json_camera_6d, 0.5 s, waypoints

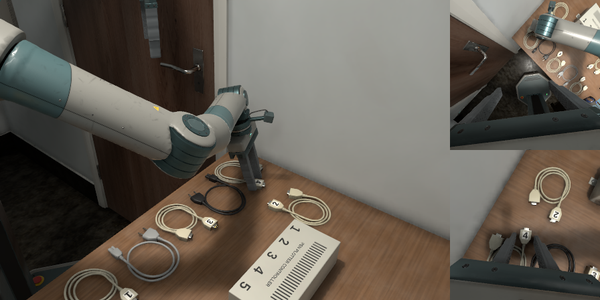R 86 88 1181, 26 84 48, -31 54 -78, 48. L -184 -270 1026, 0 82 57, 26 55 -79, 128. Camera 763, 0 -82 -57
{"right": {"position": [0.086, 0.088, 1.181], "rotation": [0.914, -0.056, -0.402, -0.311, 0.540, -0.782], "gripper": 0.048}, "left": {"position": [-0.184, -0.270, 1.026], "rotation": [0.965, -0.148, 0.218, 0.264, 0.550, -0.793], "gripper": 0.128}}

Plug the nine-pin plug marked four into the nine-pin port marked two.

{"right": {"position": [0.086, 0.089, 1.181], "rotation": [0.914, -0.057, -0.403, -0.311, 0.541, -0.782], "gripper": 0.040}, "left": {"position": [-0.184, -0.270, 1.026], "rotation": [0.965, -0.149, 0.218, 0.264, 0.550, -0.793], "gripper": 0.128}}
